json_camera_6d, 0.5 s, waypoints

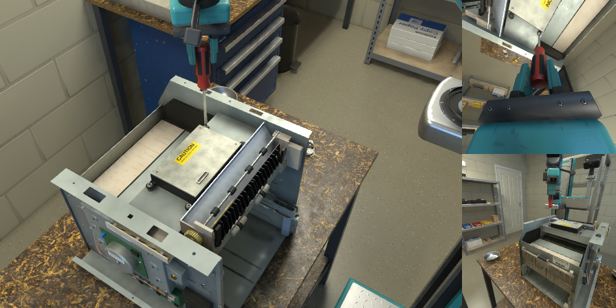R -52 -182 774, 0 68 74, -99 10 -9, 27. Camera 941, 0 -68 -73
{"arm": {"position": [-0.052, -0.182, 0.774], "rotation": [0.138, 0.729, -0.670, -0.990, 0.101, -0.095], "gripper": 0.027}}

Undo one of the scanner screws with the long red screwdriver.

{"arm": {"position": [-0.055, -0.179, 0.775], "rotation": [0.883, 0.346, -0.318, -0.470, 0.650, -0.597], "gripper": 0.017}}
